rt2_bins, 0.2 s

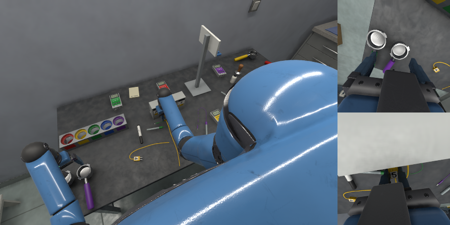R 517 -358 62, 0 1 -100, -24 -97 -1, 24. L 526 202 142, 0 0 -100, 0 -100 0, 94. Base. Camera 87 -46 879, 45 -36 -82, -62 -78 0

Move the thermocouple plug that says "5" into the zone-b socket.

0 128 127 128 128 128 128 255 128 128 128 128 128 128 0 128 128 128
